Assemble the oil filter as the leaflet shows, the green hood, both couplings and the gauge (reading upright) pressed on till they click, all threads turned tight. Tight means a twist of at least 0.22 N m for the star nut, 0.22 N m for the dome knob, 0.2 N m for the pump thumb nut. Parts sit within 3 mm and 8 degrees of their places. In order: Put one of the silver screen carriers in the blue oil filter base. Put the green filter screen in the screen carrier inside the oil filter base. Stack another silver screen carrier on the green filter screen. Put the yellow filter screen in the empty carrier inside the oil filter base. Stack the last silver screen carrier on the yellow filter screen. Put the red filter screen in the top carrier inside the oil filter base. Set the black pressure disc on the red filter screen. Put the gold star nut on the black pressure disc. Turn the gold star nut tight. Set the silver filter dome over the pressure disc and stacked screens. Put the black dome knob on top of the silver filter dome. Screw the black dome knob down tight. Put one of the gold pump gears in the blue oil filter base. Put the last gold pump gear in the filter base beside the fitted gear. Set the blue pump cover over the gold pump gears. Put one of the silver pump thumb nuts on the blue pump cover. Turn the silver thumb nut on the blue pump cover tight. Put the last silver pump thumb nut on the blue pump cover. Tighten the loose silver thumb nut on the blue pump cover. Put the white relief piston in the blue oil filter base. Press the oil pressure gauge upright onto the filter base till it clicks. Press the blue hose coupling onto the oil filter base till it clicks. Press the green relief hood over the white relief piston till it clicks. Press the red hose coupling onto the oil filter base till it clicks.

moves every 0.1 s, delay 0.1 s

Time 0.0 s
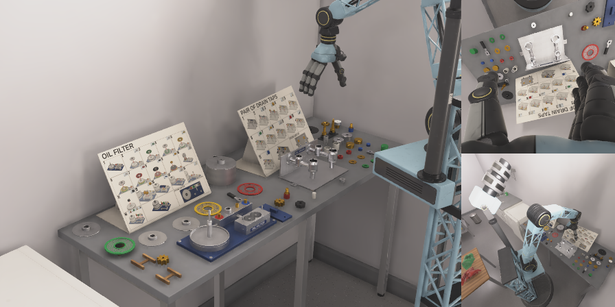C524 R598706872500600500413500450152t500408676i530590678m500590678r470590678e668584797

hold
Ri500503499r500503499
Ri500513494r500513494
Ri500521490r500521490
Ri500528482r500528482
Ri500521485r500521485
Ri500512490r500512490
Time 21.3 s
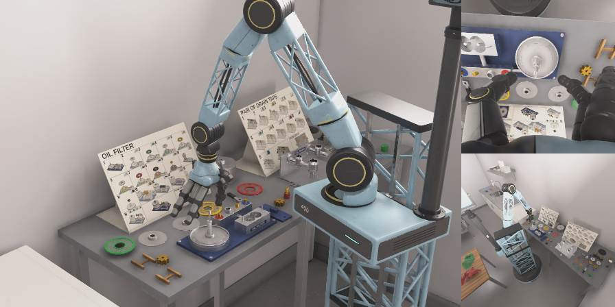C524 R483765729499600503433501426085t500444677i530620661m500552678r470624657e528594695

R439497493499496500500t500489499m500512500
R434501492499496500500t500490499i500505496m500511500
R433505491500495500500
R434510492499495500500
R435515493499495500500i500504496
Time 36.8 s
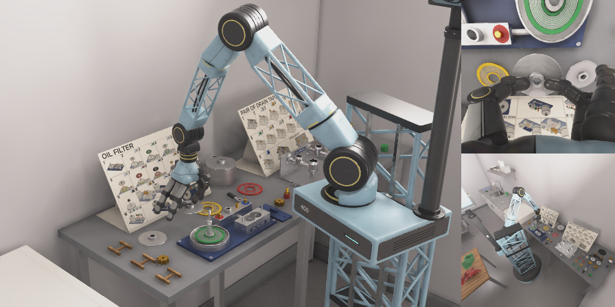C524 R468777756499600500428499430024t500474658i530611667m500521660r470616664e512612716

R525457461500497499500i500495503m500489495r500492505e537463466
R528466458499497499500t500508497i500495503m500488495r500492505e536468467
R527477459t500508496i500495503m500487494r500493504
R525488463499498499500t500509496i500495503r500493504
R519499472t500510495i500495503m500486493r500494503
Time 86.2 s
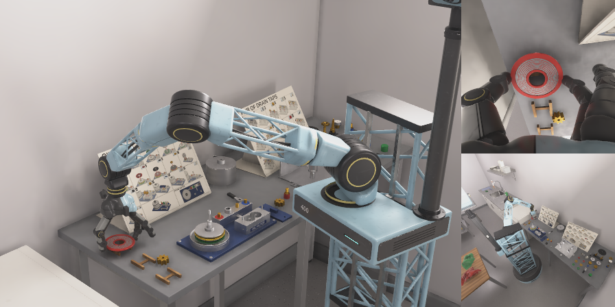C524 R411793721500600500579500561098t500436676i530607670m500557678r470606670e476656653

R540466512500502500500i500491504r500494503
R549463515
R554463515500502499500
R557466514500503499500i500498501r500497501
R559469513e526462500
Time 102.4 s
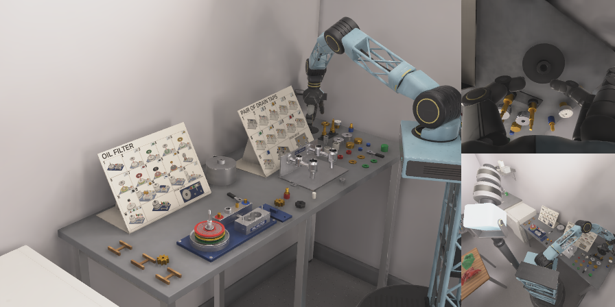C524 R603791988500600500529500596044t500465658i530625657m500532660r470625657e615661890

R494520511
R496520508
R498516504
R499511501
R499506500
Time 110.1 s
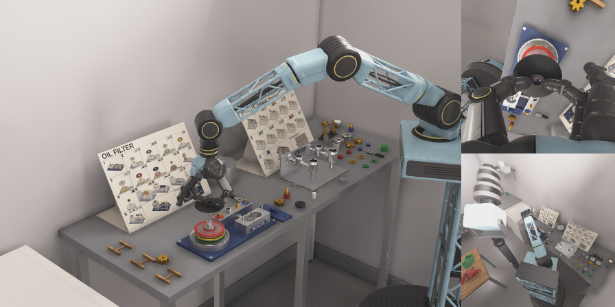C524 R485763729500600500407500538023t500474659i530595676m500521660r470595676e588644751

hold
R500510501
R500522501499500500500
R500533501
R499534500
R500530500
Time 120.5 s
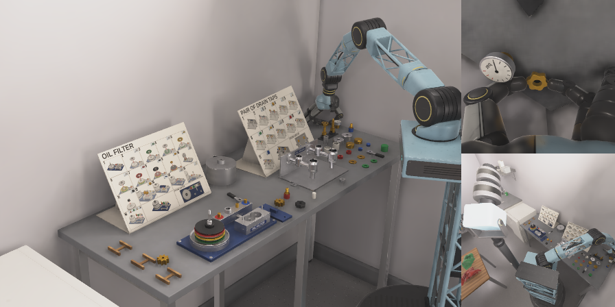C524 R622802999498598518400499493036t500468658i530623659m500527660r470614666e645663909

R498473497t500506498i500492506m500492497r500492505
R494462495t500505498i500492506m500494498r500492505
R492451489500499500500t500504498i500492505m500495499r500492505
R492444481t500505498i500492505m500494498r500492504
R494444470500497500500i500492505m500493498r500495502e497448470
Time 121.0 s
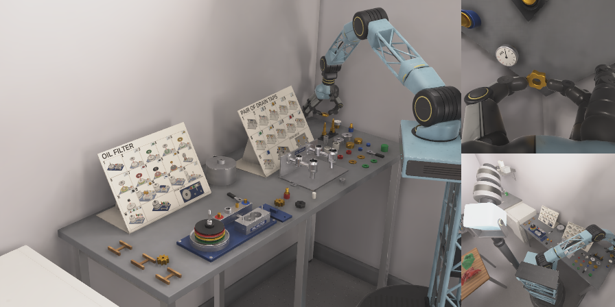C524 R620785999498598518400499492034t500469658i530610669m500526659r470602673e644651904

R495449460499496499500t500506498i500492505r500497501e497447465
R496457452499495499500i500492505m500492497r500496501
R497462447499495499500
R497464445499495500500t500506497
R494464445499494500500
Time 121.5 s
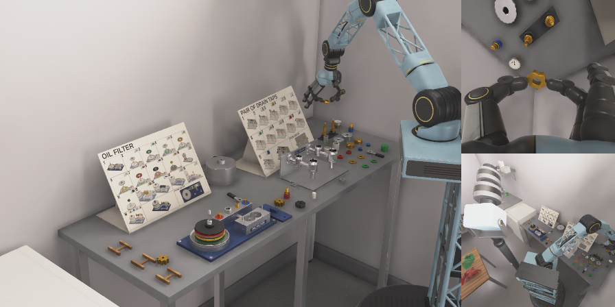C524 R618762984497598518401500484033t500469659i530599675m500526659r470594676e645624886

R493464445499494499500
R492465445499495499500
R491467444499495500500
R491470445498495500500
R492477451498496499500
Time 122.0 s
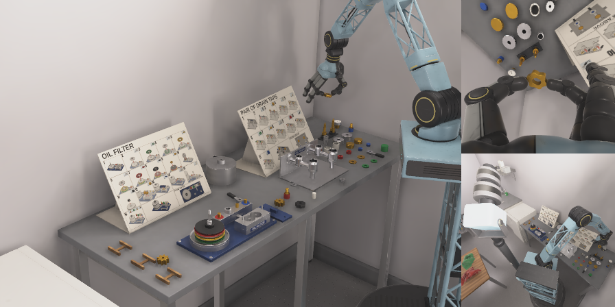C524 R614745956495598518403500475033t500469659i530599675m500526659r470594676e649602864

R492483458
R494489468499499500500
R496493478499499500500
R498497489
hold
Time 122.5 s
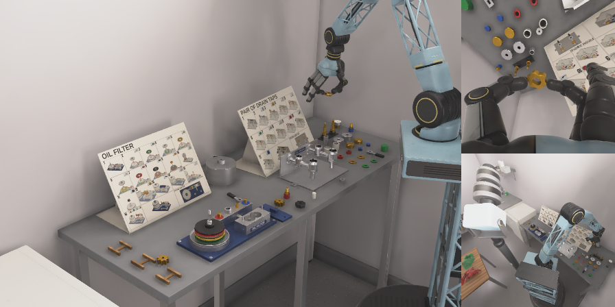C524 R611738938495598517404500472033t500469659i530599675m500526659r470594676e653593849

hold
Rt500507497m500493498
R500499500
B500500504
B500500511
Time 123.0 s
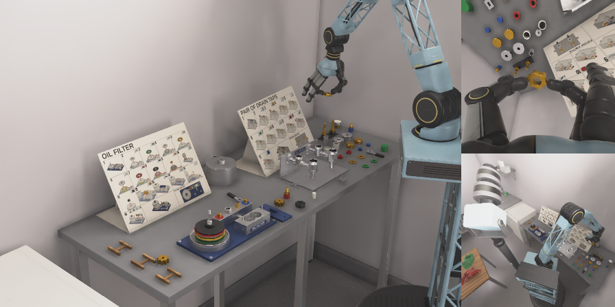C524 R611738938495598517404500472033t500470659i530599675m500526660r470594676e652593849

B500500521
R499500499 B500500530
R498500499 B500500539
B500500547
R499499499 B500500555
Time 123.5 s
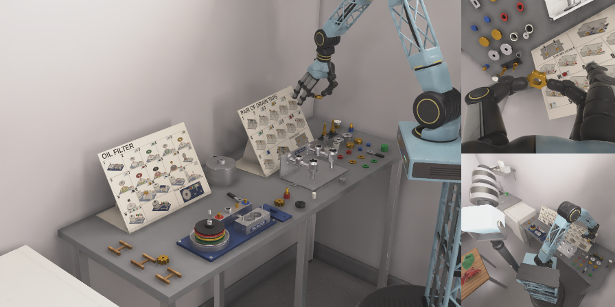C524 R597738928493598516407500462033t500470659i530599675m500526660r470594676e648593844

B500500561
B500500567
B500500572
R500500499 B500500576
B500500579
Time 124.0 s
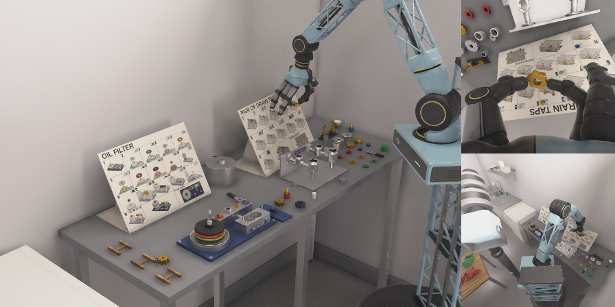C524 R569738900490598514419500442033t500470659i530599675m500526660r470594676e639593831

R500499499 B500500581
B500500582
B500500582
B500500582
B500500580
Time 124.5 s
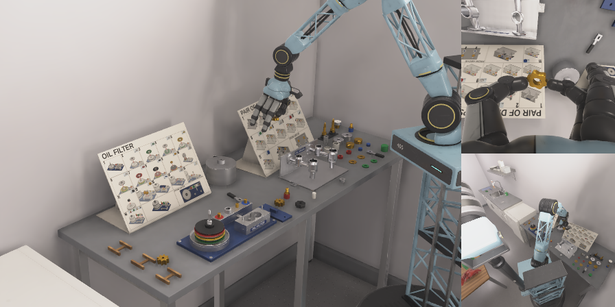C524 R544738857486598511439500421033t500470659i530599675m500526660r470594676e631593811

B500500576
B500500572
B500500567
B500500561
R500500501 B500500555
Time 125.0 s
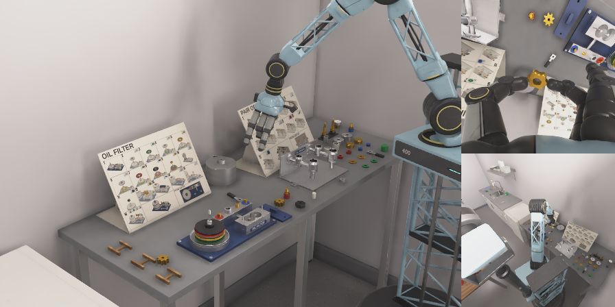C524 R534738814484598507461500408033t500470659i530599675m500526660r470594676e629593791

B500500548
B500500539
R500499501 B500500530
B500500522
B500500513
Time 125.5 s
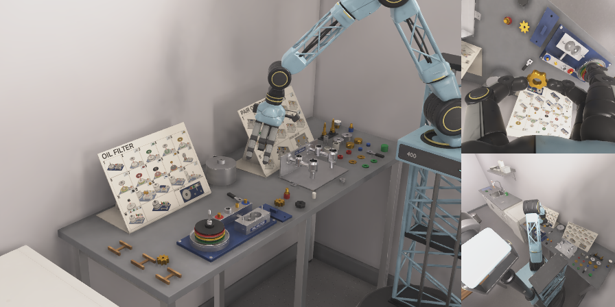C524 R533738789483598504475500403033t500470659i530599675m500526660r470594676e631593779

R501500501 B502500505
B512500500
R500500501 B528500499
B543500500
B553500500
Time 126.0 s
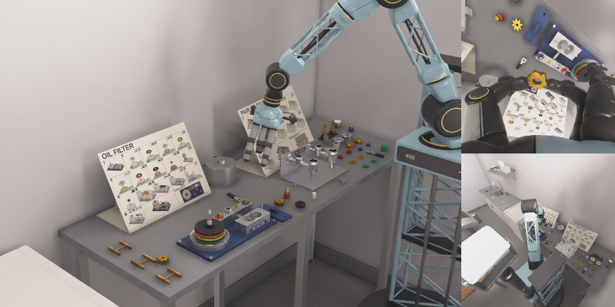C524 R528737782483598504476499403033t500470659i530599675m500526660r470594676e628593774

B558500500
R500499500 B557500499
B551500500
B539500500
B524500500
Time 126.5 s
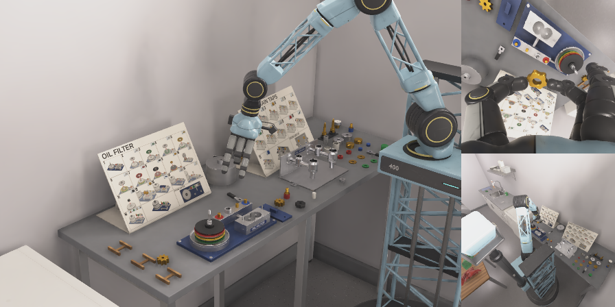C524 R510738761483598504476500403033t500470659i530599675m500526660r470594676e610593754

hold
hold
hold
hold
hold
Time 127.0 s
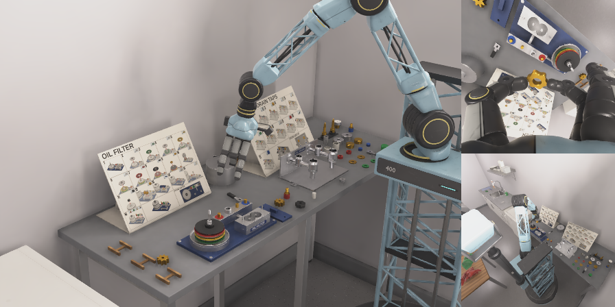C524 R507738758483598504476500403033t500470659i530599675m500526660r470594676e606593749

hold
R500492500
R499485498
R495488493
R490499486500499500500
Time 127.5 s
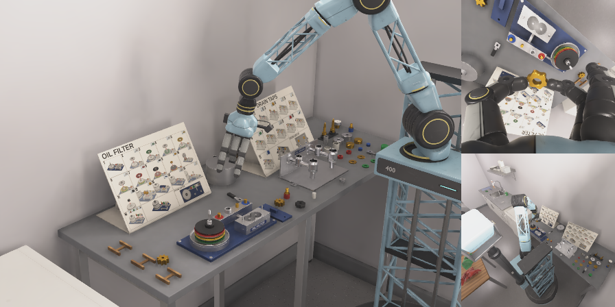C524 R507734758483598504476500403033t500470659i530599675m500526660r470594676e607592749

R480512475500497500500
R473521466500495500500
R470529460500493500500
R470535460500492500500
R472539463500492500500
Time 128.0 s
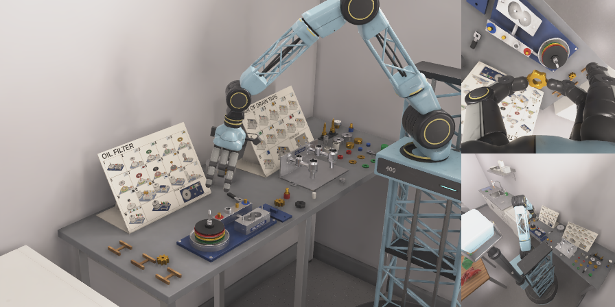C524 R495743743483599503484500401033t500470659i530599675m500526660r470594676e597598744

R476540467500493501500
R482537476500495501500
R488532484500497501500
R494525492
R498519497
